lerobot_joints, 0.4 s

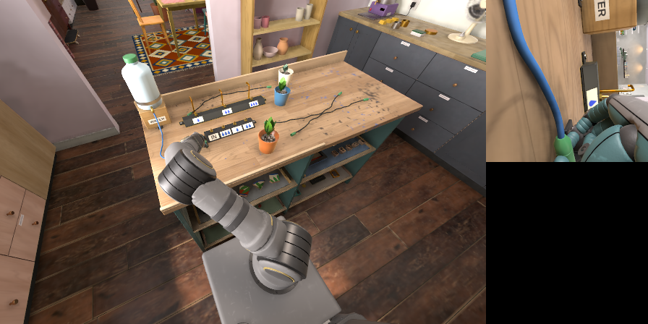R joints -44 52 -39 93 -72 12 76, 630 28 2, 20 -56 -80, 98 16 13, 3, tips 15 27 89, 15 50 91, 5 36 59. Torso joints 527. Base. Head -25 52. Camera 8 128 632, 56 -26 -79, -42 -91 0
{"j1.pos": -43.5, "j2.pos": 52.4, "j3.pos": -39.4, "j4.pos": 92.8, "j5.pos": -72.4, "j6.pos": 11.6, "j7.pos": 76.3, "grip.pos": 4, "thumb_x.pos": 14.5, "thumb_y.pos": 27.2, "thumb_z.pos": 89.4, "index_x.pos": 15.1, "index_y.pos": 49.6, "index_z.pos": 91.0, "middle_x.pos": 5.1, "middle_y.pos": 36.5, "middle_z.pos": 59.0, "t1.pos": 526.9, "forward.pos": 0.0, "left.pos": 0.0, "turn_left.pos": 0.0, "pan.pos": -25.1, "tilt.pos": 52.1}

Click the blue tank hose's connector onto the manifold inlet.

{"j1.pos": -40.4, "j2.pos": 46.0, "j3.pos": -35.1, "j4.pos": 93.4, "j5.pos": -69.5, "j6.pos": 15.1, "j7.pos": 67.7, "grip.pos": 0, "thumb_x.pos": 15.3, "thumb_y.pos": 36.5, "thumb_z.pos": 86.2, "index_x.pos": 16.9, "index_y.pos": 39.9, "index_z.pos": 86.1, "middle_x.pos": 5.1, "middle_y.pos": 36.5, "middle_z.pos": 56.3, "t1.pos": 527.0, "forward.pos": 0.0, "left.pos": 0.2, "turn_left.pos": 0.0, "pan.pos": -25.0, "tilt.pos": 52.1}
